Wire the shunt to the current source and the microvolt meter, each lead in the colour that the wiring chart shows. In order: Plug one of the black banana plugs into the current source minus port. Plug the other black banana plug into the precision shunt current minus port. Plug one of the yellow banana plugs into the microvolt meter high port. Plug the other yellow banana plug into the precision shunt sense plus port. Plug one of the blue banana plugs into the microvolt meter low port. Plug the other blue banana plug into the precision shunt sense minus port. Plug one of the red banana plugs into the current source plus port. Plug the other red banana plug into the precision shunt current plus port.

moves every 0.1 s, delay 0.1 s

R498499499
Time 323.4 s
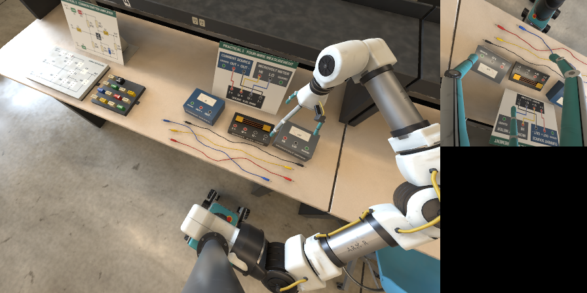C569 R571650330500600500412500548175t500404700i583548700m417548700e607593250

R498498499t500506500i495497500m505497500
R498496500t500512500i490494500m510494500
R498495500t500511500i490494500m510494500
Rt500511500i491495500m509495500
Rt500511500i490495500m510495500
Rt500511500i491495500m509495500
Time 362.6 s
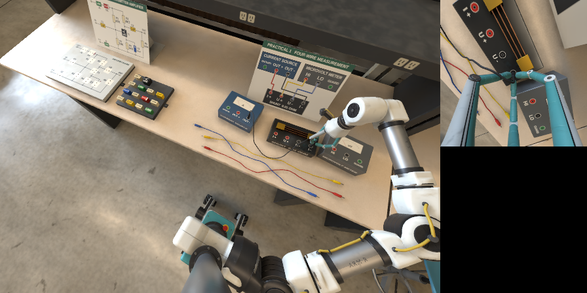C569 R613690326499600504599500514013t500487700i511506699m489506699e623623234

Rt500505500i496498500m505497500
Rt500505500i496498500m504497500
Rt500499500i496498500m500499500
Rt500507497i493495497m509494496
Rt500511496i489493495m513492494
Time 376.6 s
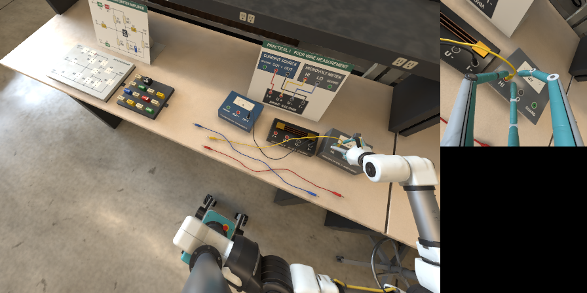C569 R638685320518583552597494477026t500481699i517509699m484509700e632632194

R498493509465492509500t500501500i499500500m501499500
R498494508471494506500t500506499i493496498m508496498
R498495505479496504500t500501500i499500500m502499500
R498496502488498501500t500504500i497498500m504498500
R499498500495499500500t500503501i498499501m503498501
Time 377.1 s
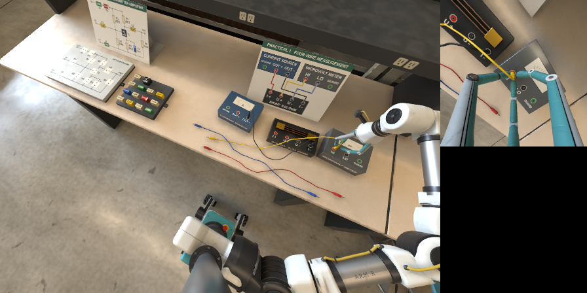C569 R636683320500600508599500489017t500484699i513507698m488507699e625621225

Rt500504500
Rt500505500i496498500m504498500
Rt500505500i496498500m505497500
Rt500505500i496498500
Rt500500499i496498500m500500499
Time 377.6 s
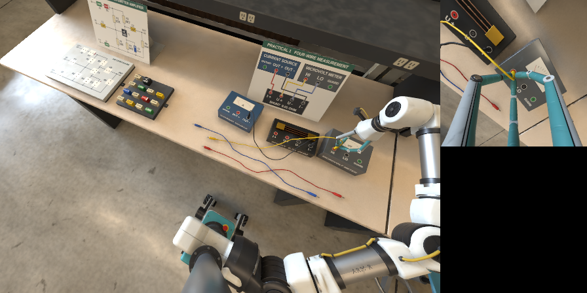C569 R636683320500600503600500490006t500491700i509505699m493504700e624621229

Rt500502500i499499500m502498499
Rt500509497i491494496m512493495
Rt500516494i484490492m520489491
Rt500516494i482490492m520489491
R498500500
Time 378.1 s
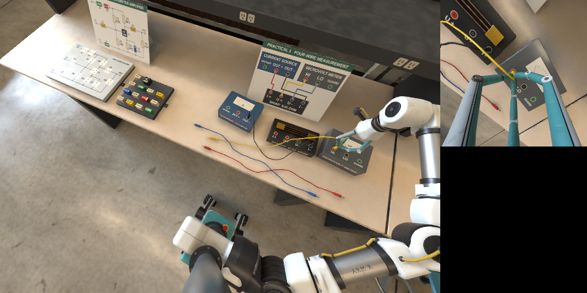C569 R636683320500600504600500490002t500493699i507504699m494504699e624621229

R498502500i483490492
R498505500
R499508500t500516493i480488490m521487490
R499510500t500518492i478487489m524485488
R499513500t500520491i475485487m526484486
R499513500
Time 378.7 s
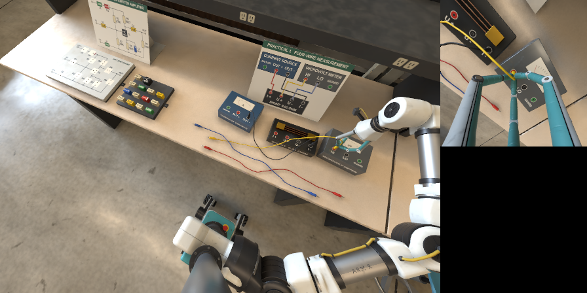C569 R637683320500600504600500490002t500494698i506505699m495504699e625621229

Rm526484487
R500509500
hold
hold
R500503500
R499499500
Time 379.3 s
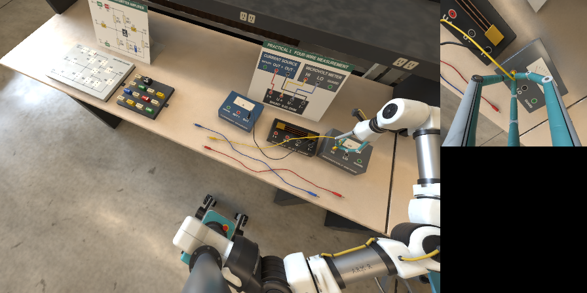C569 R637685320501600504600500490001t500494698i506505699m495504699e625622229

R499497500
R499496500
hold
hold
Ri476485488
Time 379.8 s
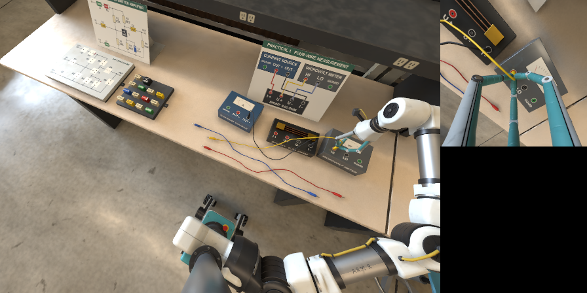C569 R636684320500600503600500490001t500494698i506505699m495504699e625621229

Rt500514495i483489492m519488491
Rt500503499i494495497m506496497
Rt500496501i503500500m497501500
Rt500495501i504501501m496502500
Rm496502500
R498497499t500497500i503502500m496502500
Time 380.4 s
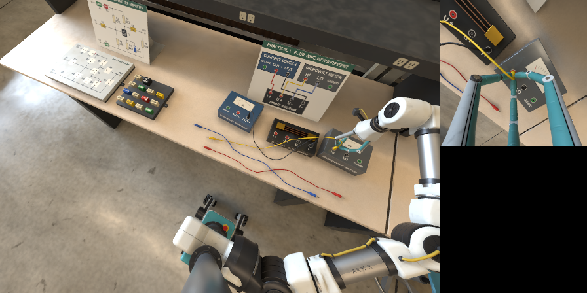C569 R636684320500600504600500490009t500489699i509505700m491505699e624621229

R497489499t500493500i507504500m493504500
R494479500t500492500i507504500m493504500
R483468501
R471462502
R452462503500502500500e490481506
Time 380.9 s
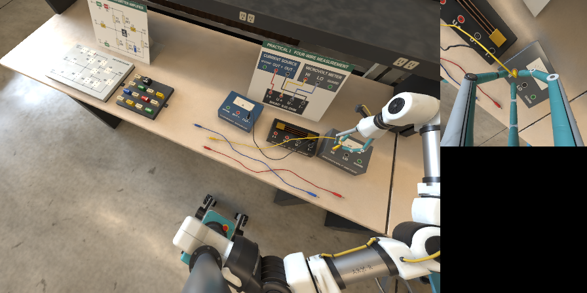C569 R633677320500600504600500490027t500480700i517510700m483510699e623619229

R437466504500504501500e489481507
R426474505500510502500e488481508
R422482506500516504500
R420489507500521506500
R419494507500524507500
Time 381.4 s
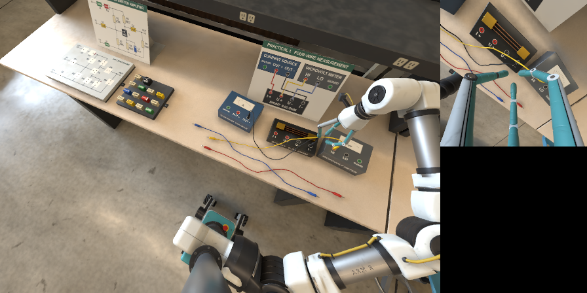C569 R606665322499600504597502477028t500480700i517510700m482510699e619611232

R419498507500526508500e489492515
R419500508500528508500e487491516
R420502508499529509500e486491517
R419504508499530509500e485493520
R420506509498531510500e483493522
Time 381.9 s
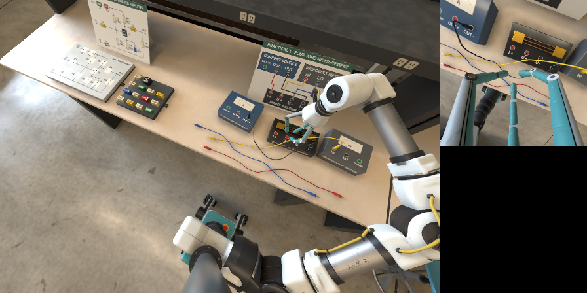C569 R572665326490599506580512442028t500480700i517510700m482510699e613606239

R420507509497532510500e481493523
R421509510496532510500e479493524
R421511511496533511500e477493525
R421514511495534511500
R422517511494535512500
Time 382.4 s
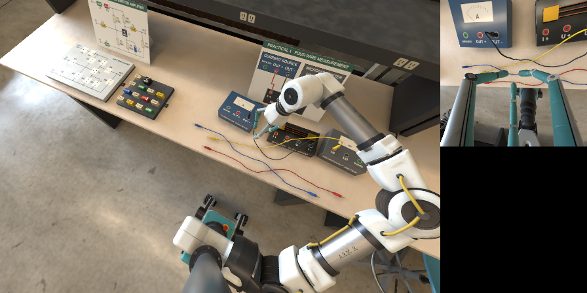C569 R538669331479597509543517411028t500480700i517510700m482510699e604601249

R424522511493535512500
R426528512493534512500e471501529
R431536512492532511500
R437543511493530511500
R450548509494522508500
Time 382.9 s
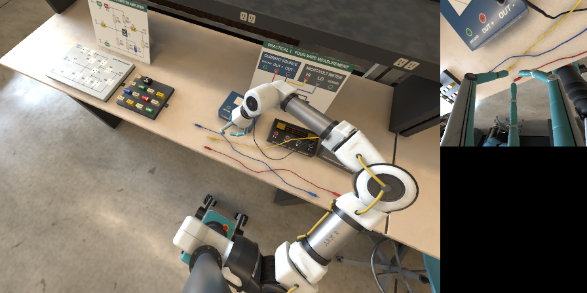C569 R507680336469594511493509401028t500480700i517510700m482510699e591600262

R464549506497514506500
R478543503499507503500
R488534501
R494520500
R497510500500500500500
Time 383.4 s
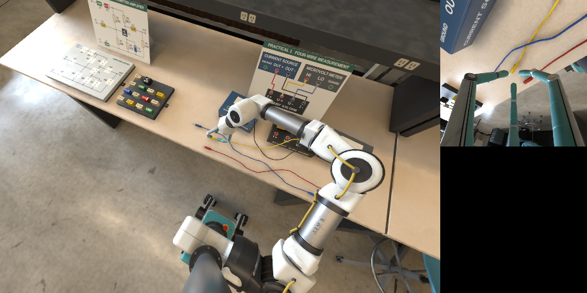C569 R494699338465593513475504403028t500480700i517510700m482510699e584606271

hold
hold
hold
R499507499
R498515500
R498521500
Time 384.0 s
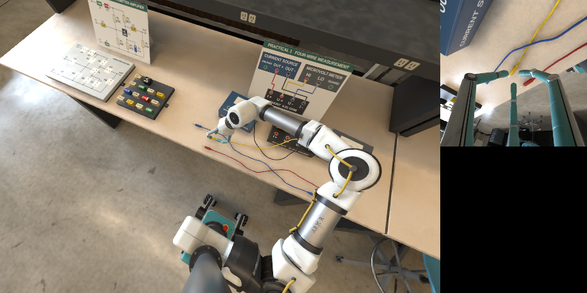C569 R494700338465593512475504403028t500480700i517510700m482510699e584608272

R498521500
R498518499e499508505
R498514499t500503500i497498500m502499500e499506504
R499508500t500505500i495497500m504498500e500505503
Rt500505500m504498500e502505502
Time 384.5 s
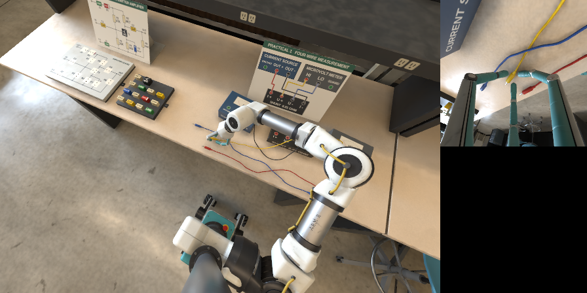C569 R494708338465593512475504403024t500481700i513508698m483510699e583610274

Rt500505500i500499502m504498500
R498503500t500505500i500499502m504498500
Rt500501500i504501502m504497500
Rt500499500m504497500
Rt500507498i498497500m505497498
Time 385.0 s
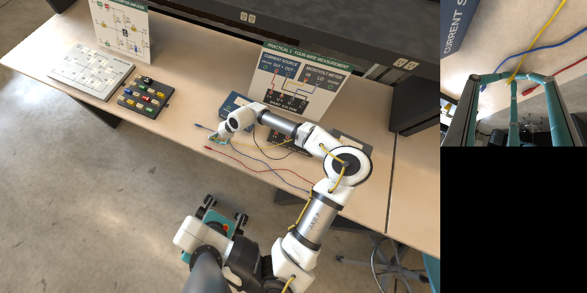C569 R494710339465593513475504403012t500486700i507506698m489507700e583612275

Rt500516495i488492496m513492494
Rt500522491i480487490m521487489
Rt500522491i480485489m519486490
Rt500522492i481483490m518485491
Rt500521492i482483490
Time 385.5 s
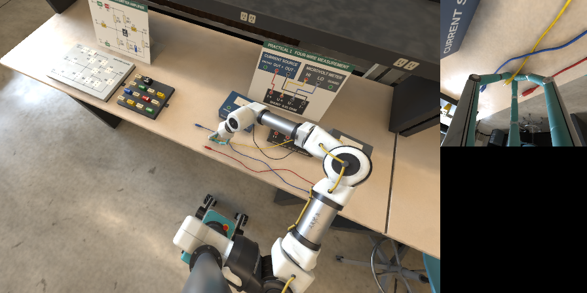C569 R494710339465593513475504403006t500489699i503506697m494506698e583612275

hold
hold
R498492497i483482490m517484491
R498483493
R497473482t500518494i487483492m513486493
R498468469t500515495i492485494m510489495
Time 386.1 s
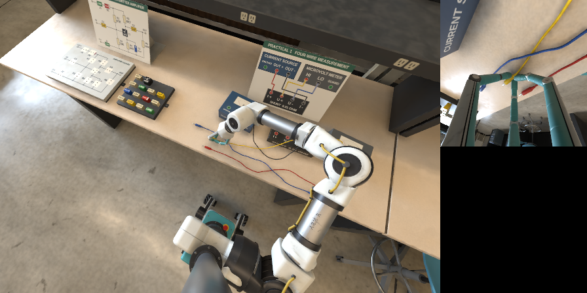C569 R494708338465593512475504403005t500488699i503506697m493506698e583611274

R499468452
R501471439t500517494m509489495e519469463
R506475431e522470457
R513478429500500499500e525472452
R525479433503501496500t500519493i489484493m511487494e523468442
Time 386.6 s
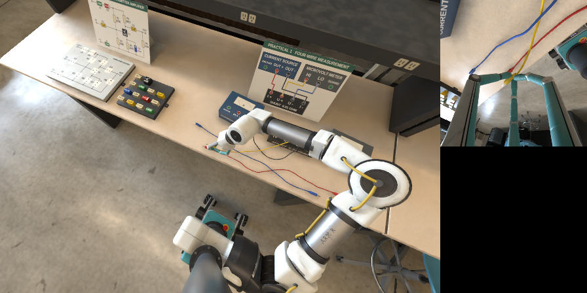C569 R494696318465593513475504403005t500488699i503505697m493505698e589598261

R537478442508504491500t500521492i487482492m514486493e518462432
R550477459514507486500t500523491i485480490m516484491e514464428
R558476478519510481500t500522491e515477437
R564478497521511479500i486480490e517494454
R565480512522511477500e521506472
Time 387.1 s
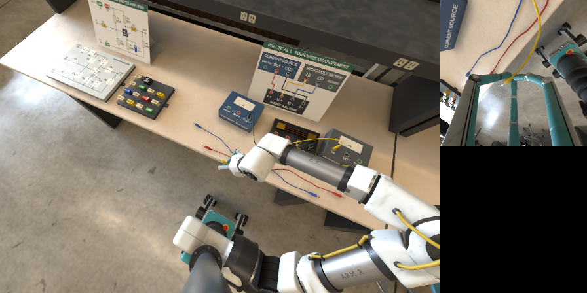C569 R512687298479593529470522407005t500488699i502505697m493505698e597583234

R565481522522507474500e521515489
R562483527522501471500e513510495
R558485530519494466500i487480490m515485492e508507502
R554487530515488462500e501502505
R548489528511485459500
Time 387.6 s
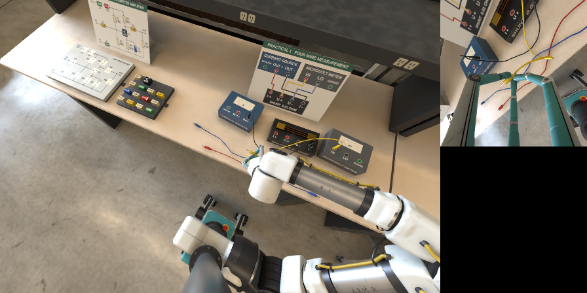C569 R541679307513580558480560422005t500487699i502504697m493504698e603586226

R544492527507483458500
R540494524503483458500e490496512
R536496523500483457500m514486492e492501518
R534499522497485457500i488479490e488499521
R532501522495485457500e489502524
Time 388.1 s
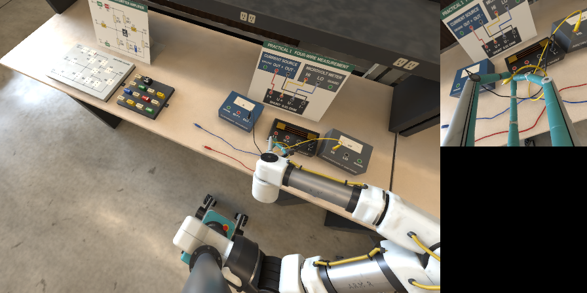C569 R561674318536560571531564430005t500487699i502504697m493504698e600585230

R530503521492487457500e490504526
R529505520490487458500i488479491m513486493e488503525
R528510520486487461500t500517494i495486495m505490497e494507521
R527514520483486464500e500509515
R524521519484488471500
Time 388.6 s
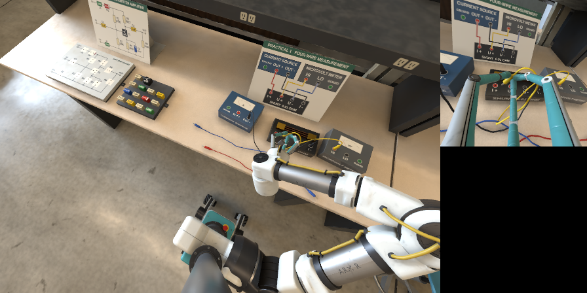C569 R577675328552538576577517439005t500487699i502504697m493504698e595585240

R521527518486490479500t500519493
R514528515492494488500
R508523511496497494500t500517494i490492495m515492493
R503515505
hold
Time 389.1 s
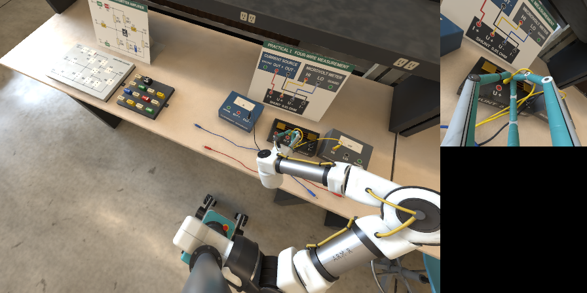C569 R586685336553536577585483449005t500487699i502504697m492504698e595591247

hold
hold
hold
hold
hold
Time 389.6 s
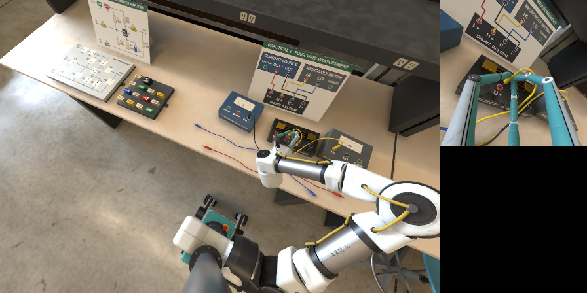C569 R586687336553536577585483450005t500488699i502505697m493505698e596592249

hold
R499502500498499499500
R498506500497499497500
R498507500
R498506499
R499504499
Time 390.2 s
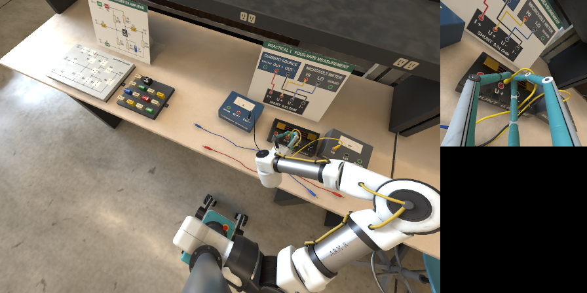C569 R586689337553537576585479451005t500488699i502505697m493505698e595593250

R499504499
R498505500
R498505500e500503504
Re499502503
R499502499t500517494i488489494m515490493
